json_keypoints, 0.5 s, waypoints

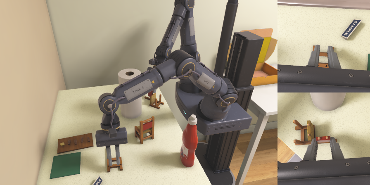R 358 -18 61, 40 39 -83, 70 -71 0, 28. L 613 429 48, 1 37 -93, 100 -4 0, 18. Base. Camera 615 977 686, -15 -83 -53, -98 19 -2
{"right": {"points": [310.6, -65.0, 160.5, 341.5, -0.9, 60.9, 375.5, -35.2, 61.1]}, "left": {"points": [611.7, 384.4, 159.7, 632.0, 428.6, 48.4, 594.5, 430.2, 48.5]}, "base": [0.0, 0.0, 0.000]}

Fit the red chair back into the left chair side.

{"right": {"points": [311.3, -65.5, 150.7, 352.1, -11.4, 51.1, 366.3, -25.7, 51.2]}, "left": {"points": [611.7, 384.5, 159.7, 632.0, 428.6, 48.4, 594.5, 430.3, 48.5]}}
